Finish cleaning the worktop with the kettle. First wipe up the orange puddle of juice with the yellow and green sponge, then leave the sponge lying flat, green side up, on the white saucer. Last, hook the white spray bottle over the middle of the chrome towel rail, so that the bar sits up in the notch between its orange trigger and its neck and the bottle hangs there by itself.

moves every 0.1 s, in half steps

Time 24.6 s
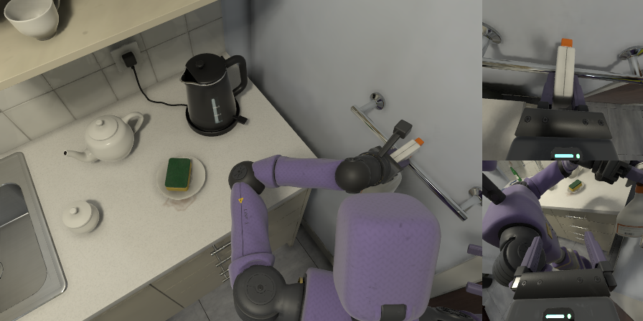C560 R594655285412529537544524586068e633696261 L585669348575546547553500415024e499667335

L496508495505500491500
L496504495
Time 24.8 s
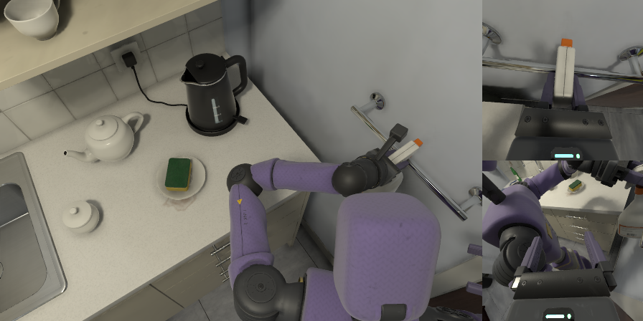C560 R594655285412529537544524586068e633696261 L585669348577543548553500415024e497670334

hold
hold
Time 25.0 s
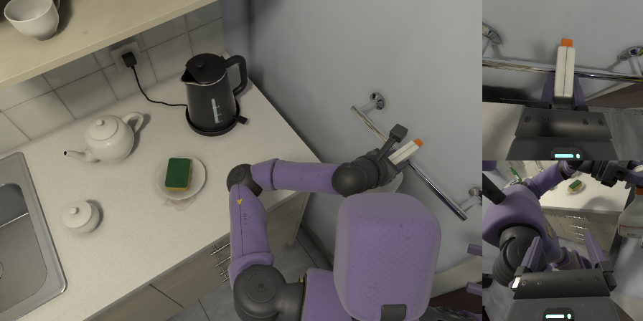C560 R594655285412529537544524586068e633696261 L585669348576543548553501415024e497670334

L496504495497502501536
hold
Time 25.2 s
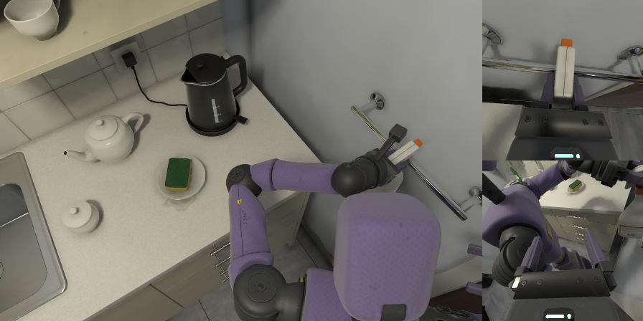C560 R594655285412529537544524586068e633696261 L585669348577542548552500415026e497670334

hold
L497502498
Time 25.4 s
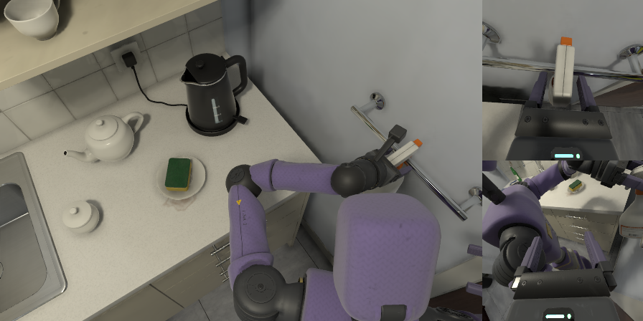C560 R594655285412529537544524586068e633696261 L584670348577543547552500415055e497670334

hold
hold
